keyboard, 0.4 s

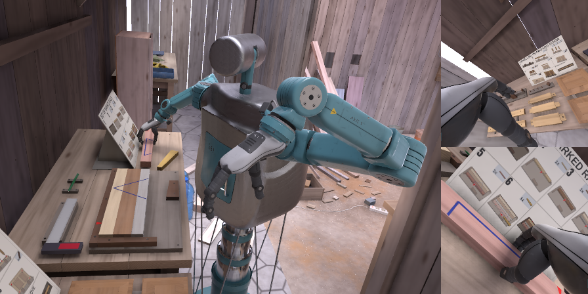R -317 752 1668, 0 100 0, -99 0 -15, 44, tips 15 18 125, 21 76 125, 4 76 125. L 58 343 531, 0 100 0, 84 0 54, 96, tips 15 12 123, 21 -106 124, 4 -106 125. Base. Camera 788, 4 41 91, 100 -9 0

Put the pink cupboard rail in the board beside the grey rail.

R> d22 r52 w2 q8 x15 thumb -1 -3 1 index 0 2 1 middle 1 1 0
